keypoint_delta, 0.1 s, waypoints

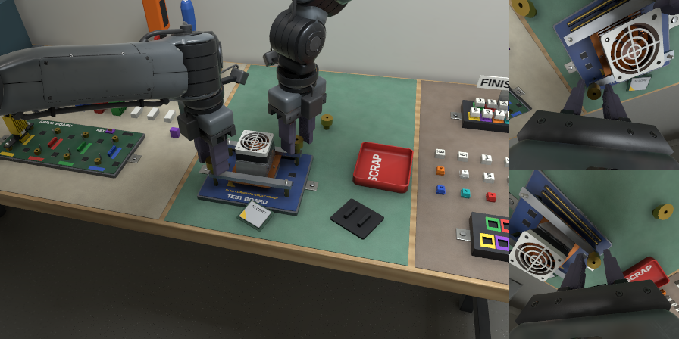R 48 539 669, 0 100 0, 77 0 63, 35. L -106 539 622, 0 100 0, 64 0 -77, 35. Base. Camera 608, -4 67 74, 100 6 0

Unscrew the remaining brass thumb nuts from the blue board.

R499501501492499512507499488 L499500499487500492513500508 B500500500
